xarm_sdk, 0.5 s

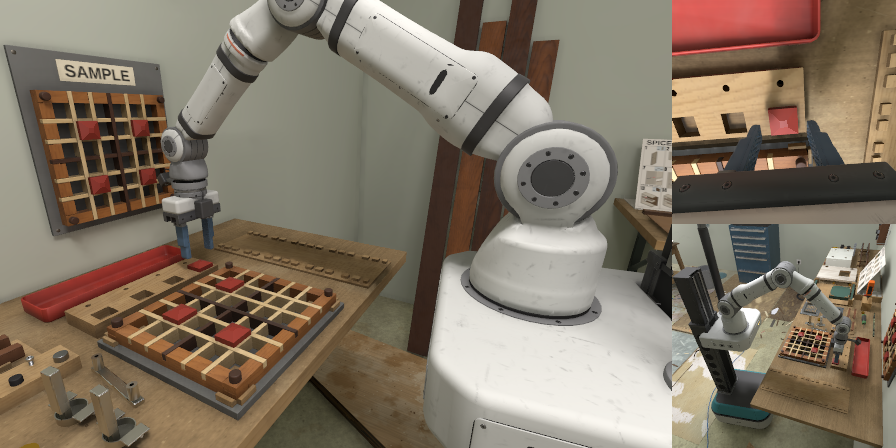R 686 -94 67, 0 0 -100, -14 -99 0, 52. Base. Camera 163 481 361, 31 -90 -31, -94 -33 1
arm.set_servo_cartesian([686.4, -93.7, 66.7, -180.0, 0.2, -8.2])
arm.set_gripper_position(400)
base.move(0.0, 0.0, 0.0)

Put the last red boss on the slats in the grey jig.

arm.set_servo_cartesian([685.5, -93.1, 33.5, -179.9, 0.1, -8.2])
